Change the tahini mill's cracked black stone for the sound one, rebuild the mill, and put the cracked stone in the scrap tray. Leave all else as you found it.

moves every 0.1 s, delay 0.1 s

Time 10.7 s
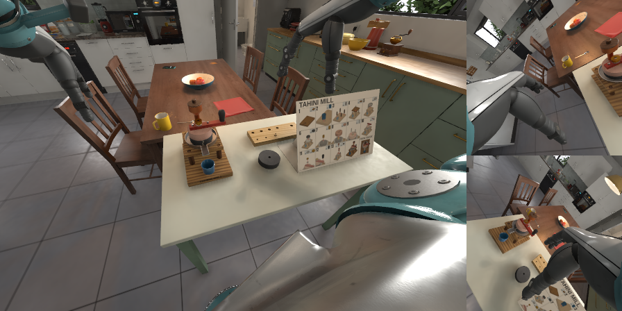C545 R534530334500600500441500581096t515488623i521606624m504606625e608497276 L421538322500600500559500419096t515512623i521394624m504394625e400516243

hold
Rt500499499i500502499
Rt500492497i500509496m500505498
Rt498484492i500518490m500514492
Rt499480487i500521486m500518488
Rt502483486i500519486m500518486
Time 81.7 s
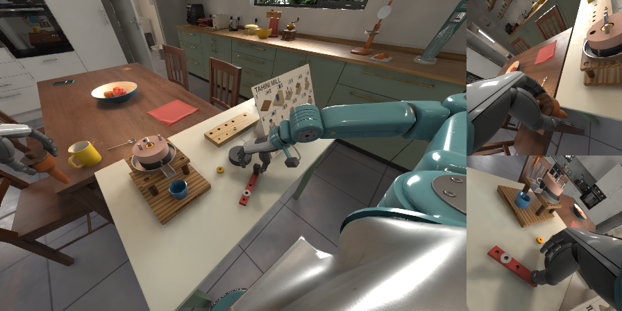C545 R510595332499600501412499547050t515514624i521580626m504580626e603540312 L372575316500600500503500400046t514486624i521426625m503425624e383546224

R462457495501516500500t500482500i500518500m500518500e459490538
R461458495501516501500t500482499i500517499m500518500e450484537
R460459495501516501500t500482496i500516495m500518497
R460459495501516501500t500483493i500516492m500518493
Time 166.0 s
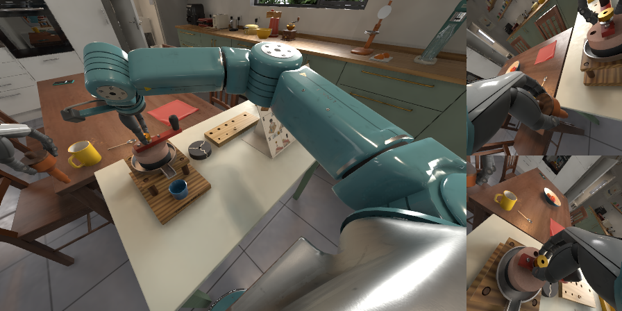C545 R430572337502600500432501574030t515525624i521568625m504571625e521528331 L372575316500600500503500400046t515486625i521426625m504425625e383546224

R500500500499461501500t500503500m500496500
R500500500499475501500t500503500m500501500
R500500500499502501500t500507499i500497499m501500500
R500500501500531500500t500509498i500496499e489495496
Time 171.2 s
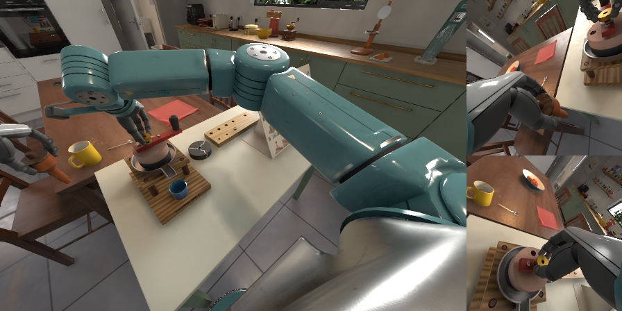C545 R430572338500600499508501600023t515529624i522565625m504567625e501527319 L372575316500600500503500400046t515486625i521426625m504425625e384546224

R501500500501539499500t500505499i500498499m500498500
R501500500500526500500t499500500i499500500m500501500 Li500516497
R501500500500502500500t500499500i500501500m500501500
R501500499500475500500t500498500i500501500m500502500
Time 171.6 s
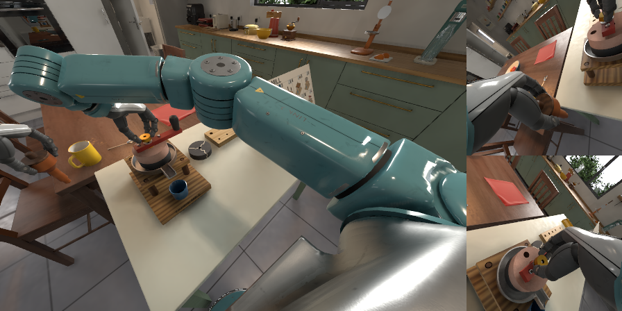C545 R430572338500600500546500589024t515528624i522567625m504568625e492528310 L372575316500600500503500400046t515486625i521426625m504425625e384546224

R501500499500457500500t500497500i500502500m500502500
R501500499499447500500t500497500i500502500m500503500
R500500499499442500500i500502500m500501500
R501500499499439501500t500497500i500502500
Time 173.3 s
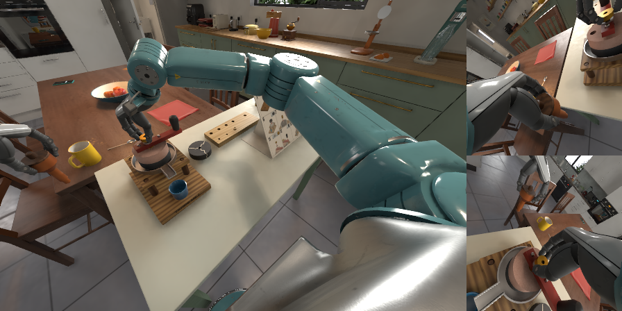C545 R431572337501600499418501557022t516529624i521565624m504568625e523530332 L372575316500600500503500400046t515486625i522426625m505424625e383546224

R499500502501559500500t500508498i500496499m500496499
R499500502501561500500
R500500502501561500500t500509498i499495499
R501500502500557499500
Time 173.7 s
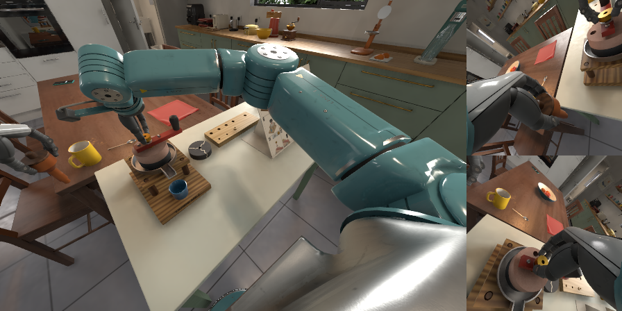C545 R430572338500600499490501600022t516529624i521565625m504568625e505527322 L372575316500600500503500400046t515486625i522426625m505424625e384546224

R501500501500550499500t500508498
R502500500501538500500t500504499i500498499m500498499 Lt503472494m499510497
R502500499501524500500t500499500i500500499m500501500
R502500499500499500500i500501500
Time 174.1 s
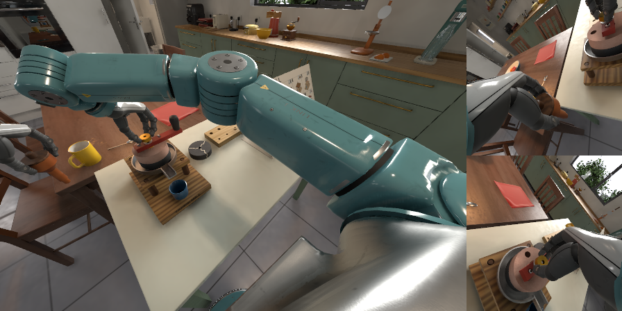C545 R430572338500600500546500589023t516529624i521566625m504568625e491528310 L372575316500600500503500400046t516486625i522426625m503425625e384546224

R501500499500473500500t499498500i500501500m500502500
R501500499499456500500t499497500i500502500m500502500
R501500499499446500500m500503500
R500500498499441500500t500498500i500502500m500501500
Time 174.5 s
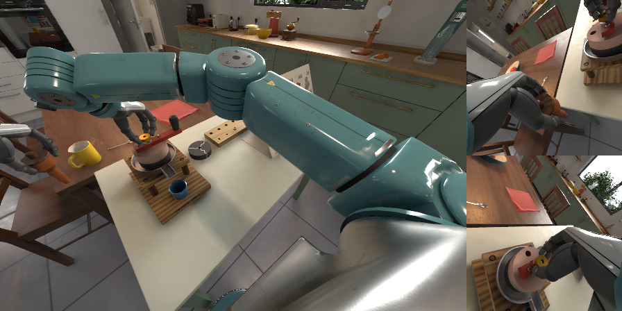C545 R430572338501600500504500600028t516526624i521568625m504570625e505526322 L372575316500600500502500400046t516486625i522425625m503425625e383546224

R501500498499439500500i500501500
R501500498499439501500t499503500i500499500m500497500
R501500499499445501500i500497500m500496500
R501499500500453501500m500496500
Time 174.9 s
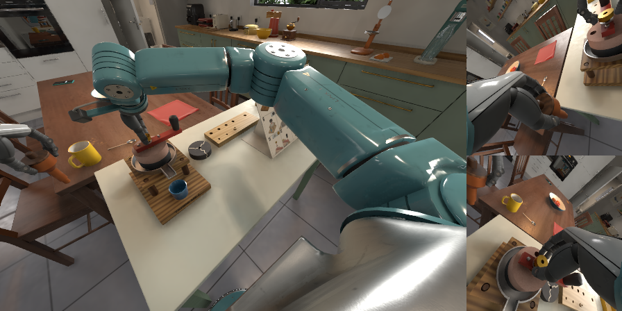C545 R430572337501600500427501568028t515526624i521568625m504570625e522529331 L372575316500600500503500400046t516486625i522425625m503425625e383546224

R501500500500467501500i500501500m500501500
R500500501499485501500t500505499i499499500m500500499
R499500501499514500500t500510497i499496499m500499499e494501498
R499500500500539500500t500507498i500497500 Lt501472494i499517496m501510498
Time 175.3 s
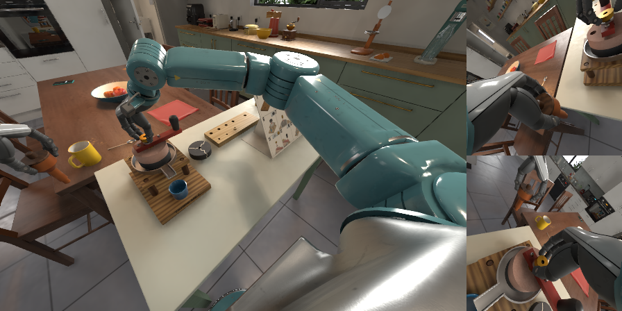C545 R431572337501600499410501543025t515528624i521567625m504568624e525531332 L371575316500600500503500400046t516486625i522425625m503425625e383546224

R498500500500554500500t500508498i500497499
R498500502501559500500t501507498i500496499m500498500
R499500502501561500500t502508498
R500500502501561500500t502509498m500497500
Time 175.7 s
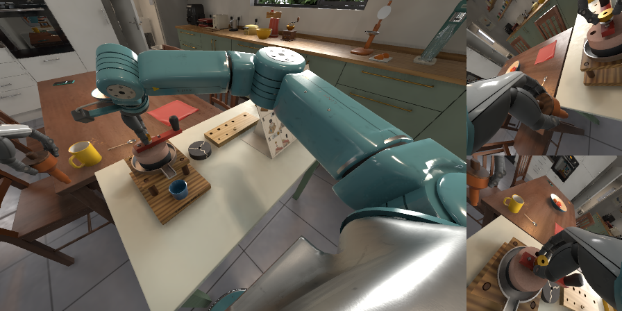C545 R430572338501600499460501592023t515529624i521566625m504568625e510527326 L371575316500600500503500400046t516486625i522426625m504424625e383546225

R500500502501556499500i499496499
R500500501501550499500t501507498
R501500501501537500500t500503500i500498500m500499500
R501500500500522500500t500499500i501500500m500501500
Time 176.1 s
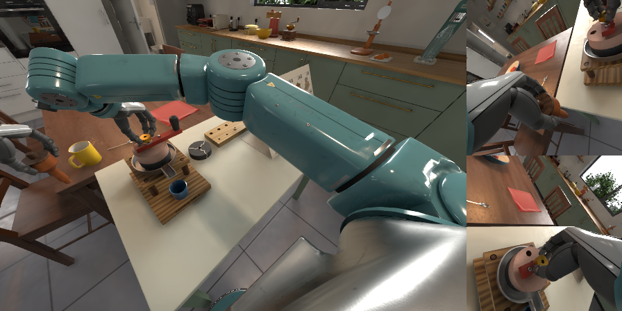C545 R430572338501600500536500593023t516529624i521567625m504568625e493528312 L372575316500600500503500400046t516486625i522426625m504424625e384546224

R501500500500496500500t500498500i500501500
R501500499500471500500t500498500i500502500m500502500
R501500500500455500500t500498500m500502500
R500500500499446500500i500501500
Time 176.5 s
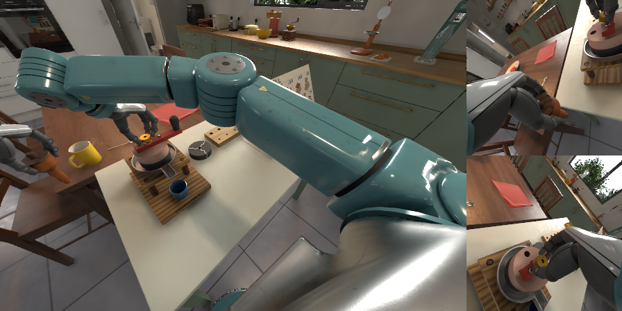C545 R430572338501600500511500599028t516527624i521569625m504570625e500527318 L371575316500600500502500400046t516486625i522426625m504424625e383546224

R500500499499441500500m500500499
R501499498499439501500
R502499498499440501500t499502500i500497500m500496500
R501499500499446501500
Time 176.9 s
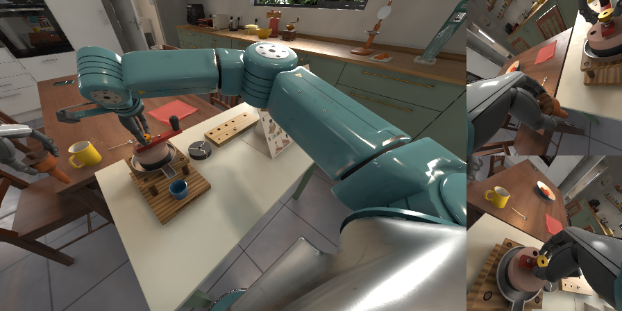C545 R430572338501600500440501580028t516526624i521569625m504570624e519528330 L371575316500600500502500400046t516486625i522426625m504424625e383546224

R500499501499455501500
R500499500499468501500t500501500i499500500m501501500
R500500500500487501500t500506499i499498500m501501500
R500501501500517500500t500507498i500497499m500500499e496500499
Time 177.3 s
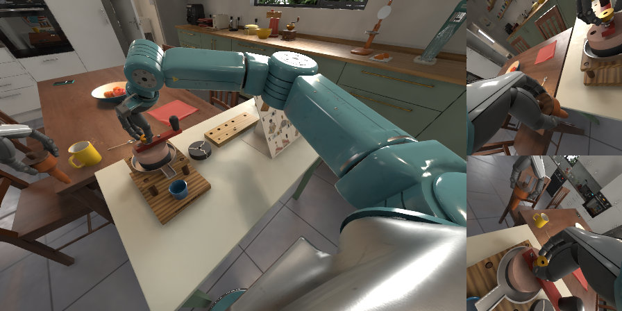C545 R431572337500600500406500535026t516527624i521567625m504569625e525532333 L371575316500600500503500400046t516486625i522426625m504424625e383546224

R499501501500542499500t500503500i500499500m500500499
R498500501500555500500t500504499i500498499m500498499
R499500502501559500500t501505499i500497499
R499500502501561500500t501506498
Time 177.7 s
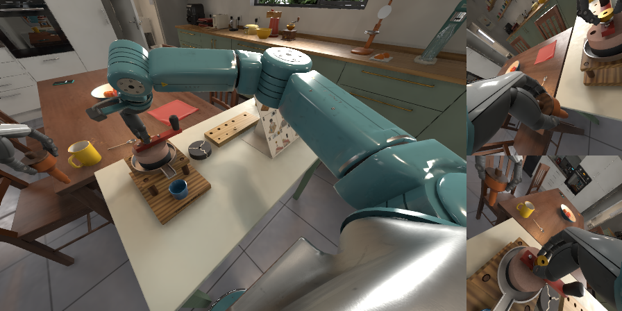C545 R430572338501600499452501588024t515528624i521566625m504569624e515527328 L372574316500600500503500400046t516486625i522426625m504424625e383546224

R499500502501561500500t501506499
R500500501501556500500t501507498i499496499m500498500
R501499501501548499500t501506499i499497500
R501499500501535499500t500502500i500499500m500499500
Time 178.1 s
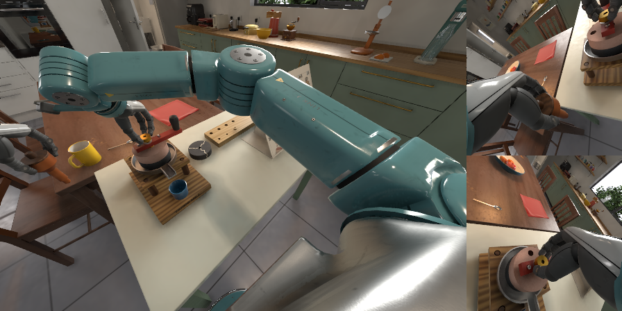C545 R430572338500600499530501595023t515529624i521566625m504568625e496527314 L372575316500600500503500400046t516486625i522426625m504424625e384546224

R501500500501520500500t500499500i501500500m500500499
R501500500500494500500t500498500i500501500m500501500
R500500500499469500500t500498500i500502500m500502500
R501500500499453500500t500498500m500502500 Lt500473494m501510497
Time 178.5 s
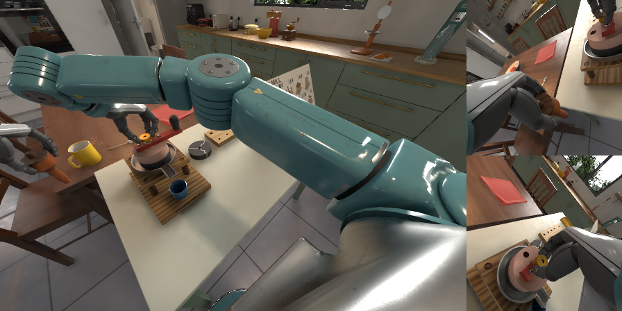C545 R430572338501600500535500594026t516527624i522568625m504569625e496527315 L372575316500600500503500400046t516486625i522426625m504424625e384546224

R501500499500445501500m500501500
R501500498499441501500t500499500m500499500
R501500498499439500500t500499500m500499500
R501500499499441500500t500502500i499497500m500497500
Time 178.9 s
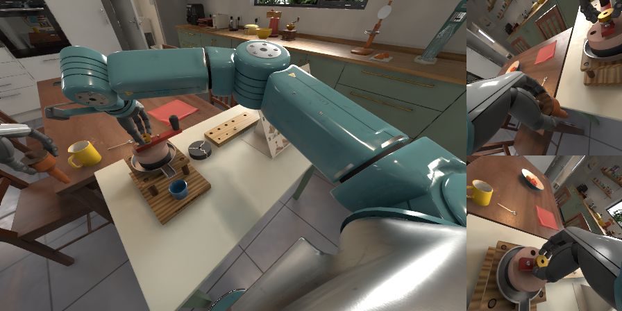C545 R430572337501600500447501585029t515526624i522569625m504570625e516526328 L372574316500600500502500400046t514486624i522426625m504424625e383546224

R501499500499446501500m500496500
R500499500499456502500t499500500i499500500m500501500 Lt503473494
R500499500500470501500t500503499i500499499m500501500
R500500500500490500500t500507499i500496499m500499500
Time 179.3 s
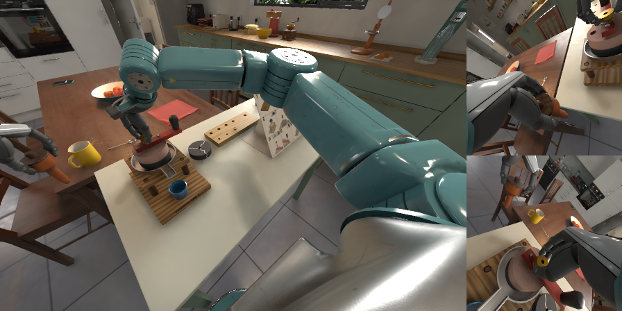C545 R431572337501600500409501540027t515526624i521567625m504569625e525531333 L372575316500600500503500400046t514486624i522426625m504424625e383546224

R500500501500520500500t501510498i500494499m500497500e494498498
R499500501500543500500t500506499i500497500m500498500
R498500501500555500500t500504499
R499500502501560500500t501505499i500497499m500498499
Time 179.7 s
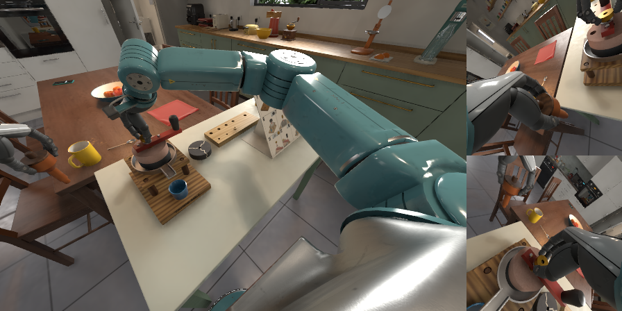C545 R431572337501600499428501569024t515529624i521566625m504569625e519528330 L372574316500600500503500400046t515486624i522426625m504424625e383546224

R499500502501561500500t501506499i500496499
R499500502501560500500t501507498i500495499m500497499
R500500501501555499500t501509498
R501500501501548499500t501507498i499496499m500498499
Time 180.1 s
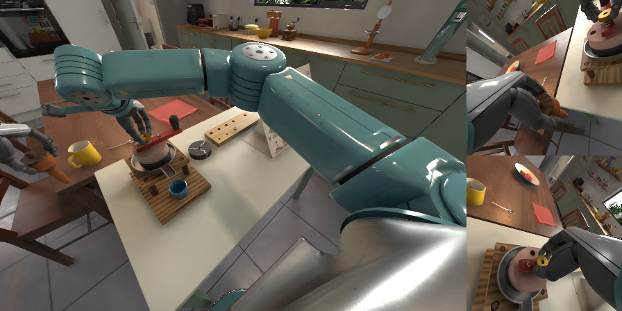C545 R430572338500600499516501599023t515529624i522565625m504568625e499526318 L372574316500600500503500400046t515486624i522426625m504424625e383546224

R501500500501534500500t500502500i500499500m500499500
R501500500500518500500t500499500i500501500m500501500
R501500500500491500500t500498500i500501500m500501500
R500500499500467500500t500497500i500502500m500502500
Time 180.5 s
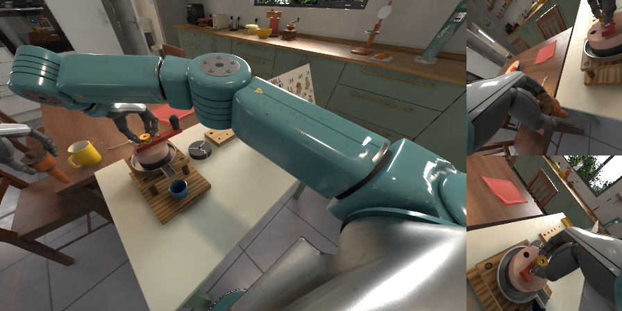C545 R430572338501600499545500589025t515528624i522567625m504569625e493527312 L372574316500600500503500400046t515486624i522426625m504424625e384546224

R501500499500452500500t500497500i500502500m500503500
R501500499499445500500m500502500 Lt503473494i498517496
R501500499499440500500t500497500i500502500m500501500
R501500499499439501500m500499500
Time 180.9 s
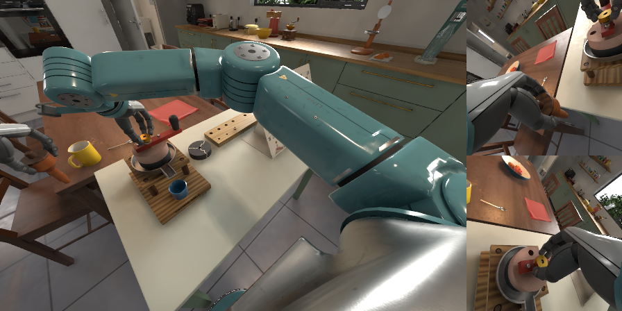C545 R430572338501600500465500594031t515525624i522569625m504572625e511526326 L372574316500600500503500400046t516486625i521425625m504424625e383546224

R501500499499442501500t500503500i499496500m500495500
R501500500499447501500
R500499500499457501500m500495500
R500499501499471501500m500500499
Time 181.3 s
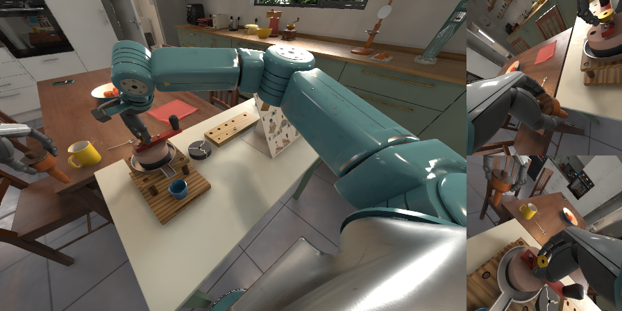C545 R431572337501600500410501544025t515527624i521567626m504568625e525530332 L372574316500600500503500400046t516486625i520425625m504425625e383546224

R500500500500484500500t500505499i500497499m500499499
R500500500500493500500t501509498i500495498m500499499
Rt500505499i500498499m500499500
Rt500505499i500497499m500498500
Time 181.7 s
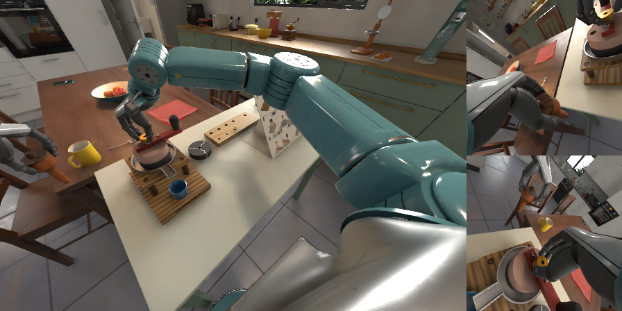C545 R431572337501600500405501530023t516528624i521565625m504567625e526532333 L372574316500600500503500400046t516486625i520425625m504425625e383546224

Rt500506499
R500500501500503500500
R500500501500520500500
R499500500500540499500e486492494
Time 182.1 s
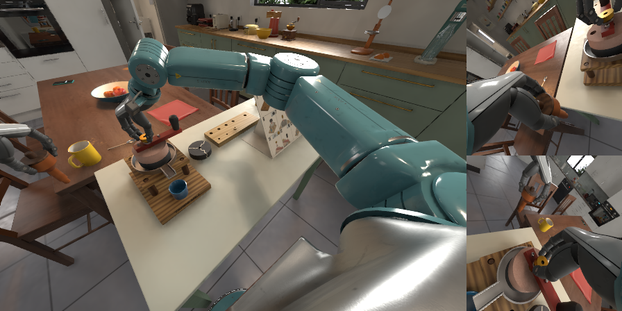C545 R431572337500600499409501541023t516528624i521565625m504567625e525531333 L372574316500600500503500400046t516486625i520425625m504425625e383546224

R499500501500552499500m500498499
R499500501501558500500m500497499
R499500501501561500500t500507498i500495499
R499500502501561500500t500505498i500496499
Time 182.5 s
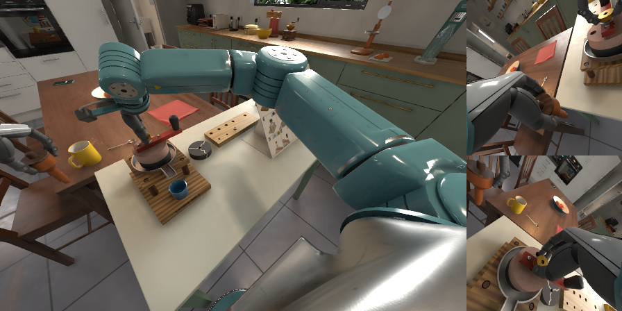C545 R430572338501600499456501590023t515528624i521566625m504567625e511527326 L372575316500600500503500400046t516486625i520425625m504425625e383546224

R500500501501557500500t500507498 Lt501473494i500517496
R501500501501551500500i499496499
R501500500501539499500t500504500i500498500m500498500
R501500499500526499500t500500501i500501500m500501500
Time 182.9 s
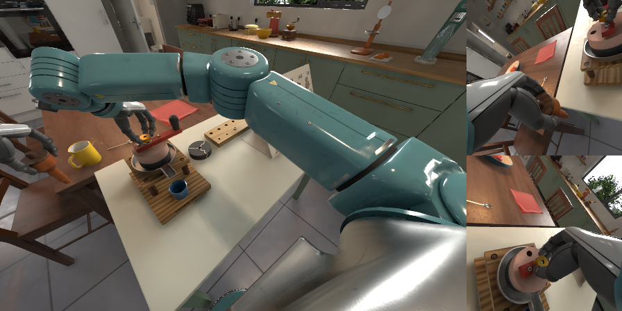C545 R430572338500600500538500592023t515528624i521565625m504568625e493527312 L372575316500600500503500400046t516486625i521425625m504424625e384546224

R501500499500502500500t500499500
R501500499500475500500t500498500i500501500m500502500
R501500499500457500500t500497500i500501500m500502500
R500500499499448500500t500497500i500502500
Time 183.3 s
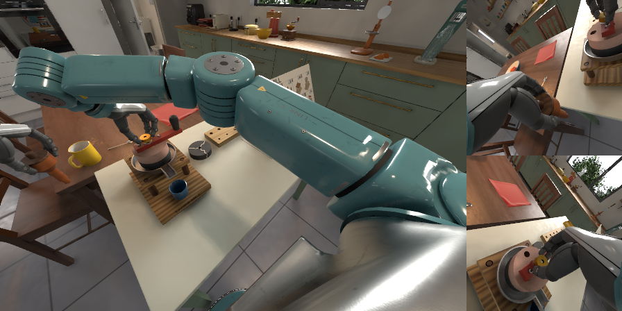C545 R430572338501600500523500597027t515526624i522568625m504569625e499526318 L372575316500600500503500400046t516486625i521425625m504424625e383546224

R500500499499442500500e549503534
R501500499499439501500t500498500i500502500
R502500499499440501500t500503500i499498500m500497500
R501499499499445501500t501502500i499499500m500499500
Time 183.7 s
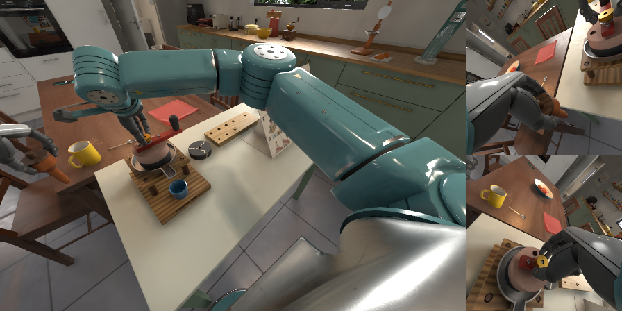C545 R430572337501600500435500576031t515524624i522569625m504570625e519528330 L372575316500600500503500400046t516486625i521425625m504424625e383546224

R500500499499453500500t501506499i499497499m500498499
R500500501499466501500t501500500i500499500m500499500
R500500501499482501500t500503500i500498500m500498500
R500500501500511500500t500506499i500496500m500497500e497501499
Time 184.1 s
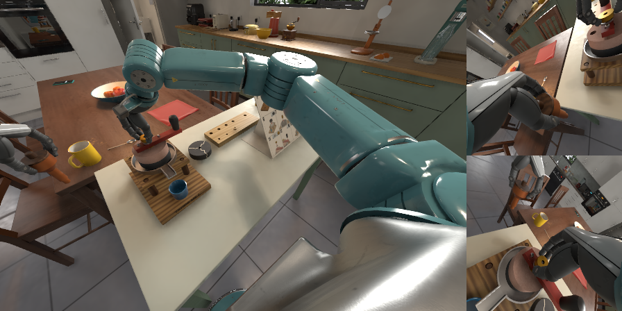C545 R431572337500600500406500535026t516527624i521567625m504568625e526532333 L372575316500600500503500400046t516486625i521425625m504424625e383546224

R499500500500538499500t500509498i500495499m500497499
R498500500500553500500t500506498i500497499m500498499
R499500501501559500500 Lt500473494
R499500502501561500500t502507498i500497499m500497499
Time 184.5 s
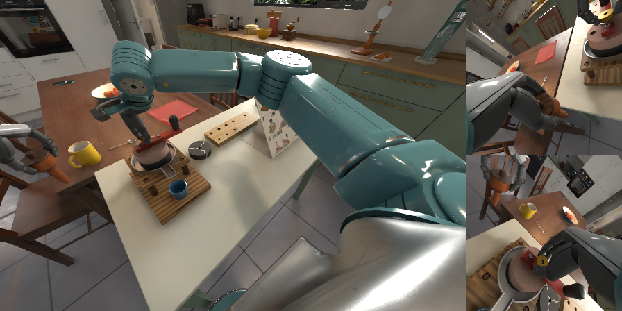C545 R430572338500600499448501586024t515529624i521566625m504568625e516529329 L372575316500600500503500400046t516486625i521425625m504424625e383546224

R499500502501561499500i500496499
R500500501501557499500
R501499501501550500500
R501499500501538500500t500503500i500498500m500499500
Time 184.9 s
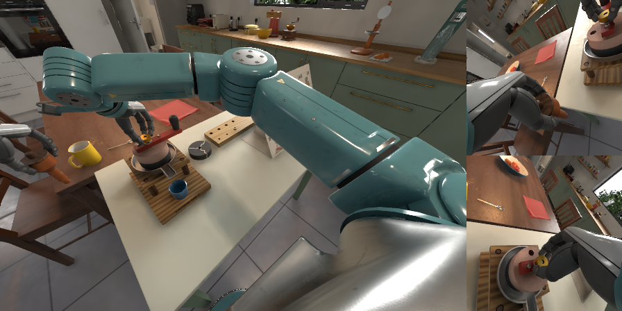C545 R430572338500600499527501596023t516529624i521566625m504568625e496528315 L372575316500600500503500400046t514486624i521426625m504424625e384546224

R501500500501524500500t500499500i499500500m500501500
R500500499500499500500i500501500
R500500499500473500500t500498500i500502500m500502500
R500500500500456500500t500497500m500502500
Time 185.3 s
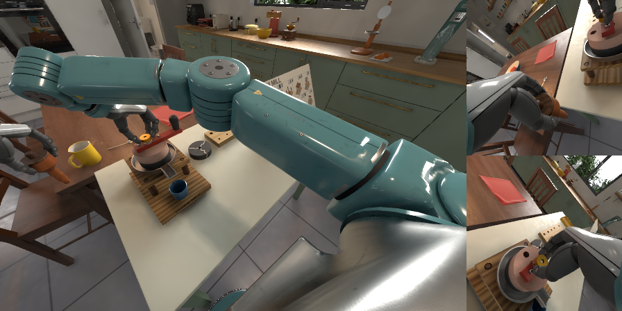C545 R430572338500600500530500595026t516527624i521568625m504569625e496528315 L372575316500600500503500400046t514486624i521426625m504424625e384546224

R501500499500447500500
R501500499499442500500
R501499499499439500500t500498500i500501500 Lt503472494
R501499499499440501500t499502500i500497500m500497500
